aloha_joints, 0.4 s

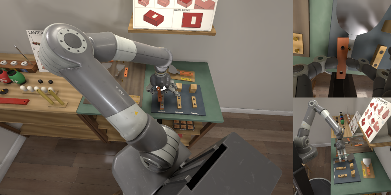R joints -26 46 -83 133 39 65 14, 326 -267 93, -2 -3 -100, -59 -81 4, 16, tips 0 -21 158, 30 111 167, 0 18 160, -30 117 163. Torso joints 734. Base. Head -40 56. Camera -5 111 771, 43 -36 -83, -64 -77 0
[-0.446, 0.807, -1.447, 2.326, 0.684, 1.131, 0.246, 0.10, 0.000, -0.021, 0.158, 0.030, 0.111, 0.167, 0.000, 0.018, 0.160, -0.030, 0.117, 0.163, 0.734, 0.000, 0.000, 0.000, -0.690, 0.974]

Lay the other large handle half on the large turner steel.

[-0.405, 0.871, -1.393, 2.336, 0.772, 1.123, 0.317, 0.00, 0.000, -0.019, 0.157, 0.030, 0.111, 0.167, 0.000, 0.016, 0.159, -0.030, 0.117, 0.164, 0.734, 0.000, 0.000, 0.000, -0.690, 0.974]
